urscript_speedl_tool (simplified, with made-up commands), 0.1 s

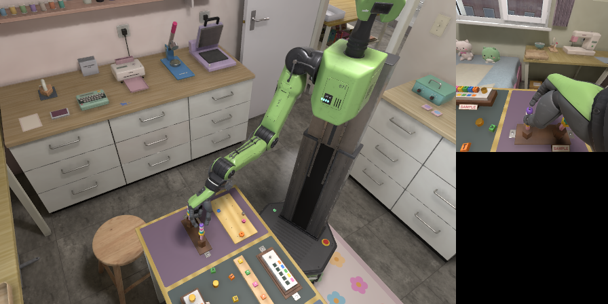R -53 991 630, 11 88 -46, -97 0 -24, 12, tips 15 27 125, 15 66 126, 7 43 72, -10 40 65. Base. Camera 1925, 3 70 71, 100 -5 0

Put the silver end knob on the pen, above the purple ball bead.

speedl(in_tool([-0.013, -0.003, -0.008, 0.00, 0.00, 0.00]), a=5)
rq_move(223)
set_thumb([0.000, 0.000, 0.000])
set_index([0.000, 0.000, 0.000])
set_middle([0.000, 0.000, 0.000])
set_ring([0.000, 0.000, 0.000])
set_base([0.000, 0.000, 0.00])
